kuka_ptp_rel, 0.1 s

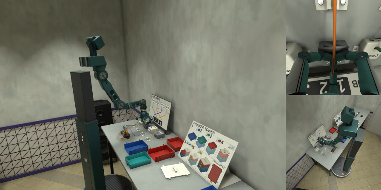R joints 11 20 70 -27 -101 -51, 494 -120 36, 28 2 -96, 73 64 22, 4, tips 0 -12 135, 11 6 135, -5 3 133. Torso joints 781. Base. Camera -809 -1589 825, 64 74 -23, 75 -66 -6

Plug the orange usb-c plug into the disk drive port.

PTP_REL {A1 -0.01, A2 -0.05, A3 0.09, A4 -0.01, A5 -0.03, A6 -0.01}
GRIP(0.0)
